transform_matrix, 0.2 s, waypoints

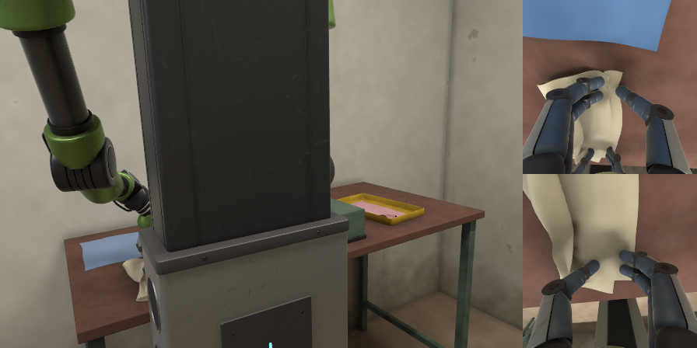R 380 12 18, 0 0 -100, 0 -100 0, 27, tips 0 -23 146, 12 21 147, -12 21 147. L 556 8 17, 0 1 -100, 1 -100 -1, 16, tips 0 17 145, 12 -16 146, -12 -16 146. Base. Camera -555 184 474, 88 -43 -20, -44 -90 -4
right matrix: 1.000 0.004 0.000 0.380 0.004 -1.000 -0.003 0.012 0.000 0.003 -1.000 0.018; gripper: 0.027; thumb: 0.000 -0.023 0.146; index: 0.012 0.021 0.147; middle: -0.012 0.021 0.147
left matrix: 1.000 0.011 -0.001 0.556 0.011 -1.000 0.010 0.008 0.000 -0.010 -1.000 0.017; gripper: 0.016; thumb: 0.000 0.017 0.145; index: 0.012 -0.016 0.146; middle: -0.012 -0.016 0.146
base: 0.000 0.000 0.000

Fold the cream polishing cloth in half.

right matrix: 1.000 0.005 -0.001 0.381 0.005 -1.000 -0.005 0.001 -0.001 0.005 -1.000 0.016; gripper: 0.029; thumb: 0.000 -0.022 0.146; index: 0.012 0.024 0.148; middle: -0.012 0.025 0.148
left matrix: 1.000 0.011 0.001 0.557 0.011 -1.000 0.006 -0.002 0.001 -0.006 -1.000 0.017; gripper: 0.025; thumb: 0.000 0.022 0.146; index: 0.012 -0.022 0.147; middle: -0.012 -0.022 0.147
